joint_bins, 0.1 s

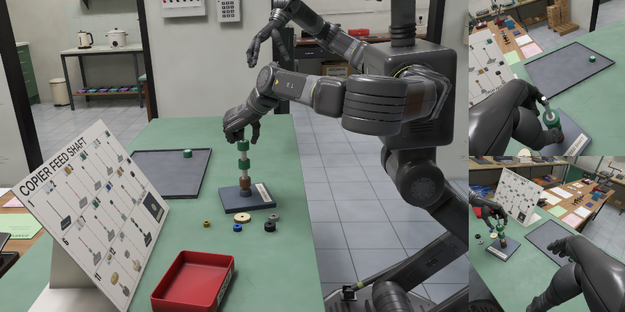R joints 121 71 -80 118 115 -72 39, 375 -193 338, -16 39 -91, 92 39 0, 96, tips 15 -12 123, 21 106 124, 4 106 125, -13 107 122, -28 104 102. L joints 113 61 -103 124 76 -49 72, 451 132 181, -5 -42 -91, -99 13 0, 26, tips 15 -19 124, 15 -75 125, 7 -44 74, -10 -40 66, -21 -40 59. Torso joints 251. Base. Camera 364 1199 540, 10 -93 -35, -99 -8 -6

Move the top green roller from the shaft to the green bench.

128 128 128 128 128 128 128 255 128 128 128 128 128 128 128 128 128 128 128 128 128 128 128 127 128 128 128 127 128 128 68 128 128 128 128 128 128 128 128 128 128 128 128 128 128 128 128 128 128 128
